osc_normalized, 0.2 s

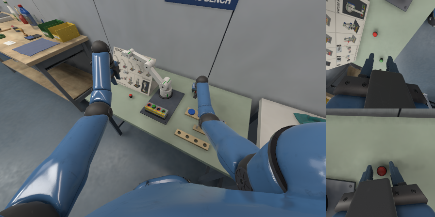R 749 -428 814, 45 -21 -87, -42 -91 0, 47. L 751 172 1018, 17 -1 -99, -89 43 -16, 38. Base. Camera 103 -14 1507, 59 -11 -80, -19 -98 0

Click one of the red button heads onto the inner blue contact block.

[0.000, 0.000, 0.000, 0.000, 0.000, 0.000, 0.85, 0.000, 0.000, 0.000, 0.000, 0.000, 0.000, 0.20, 0.000, 0.000, 0.000]
